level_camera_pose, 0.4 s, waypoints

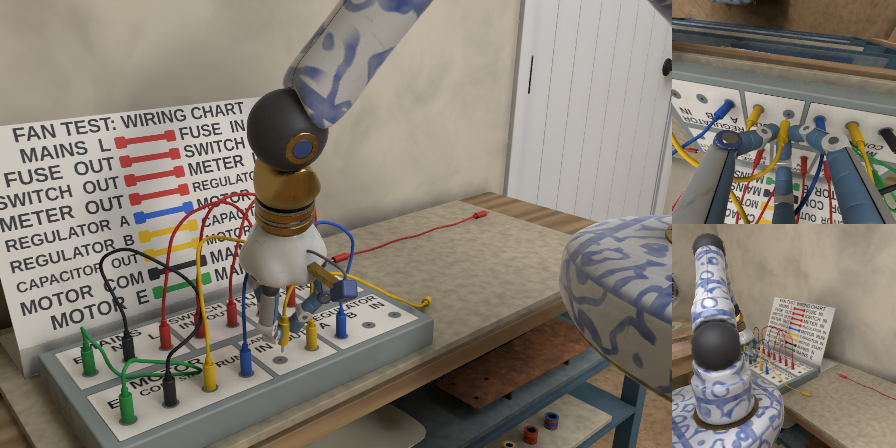R -62 359 667, -7 95 30, -97 1 -26, 6, tips 0 -14 146, 9 7 146, -7 4 144. Base. Camera 461, 0 34 94, 100 0 0
R485590417493595530403501474006t500500500i500500500m500500500 B500500500

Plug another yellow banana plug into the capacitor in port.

R484590418492595530403500474000t500510495i488491492m510494493
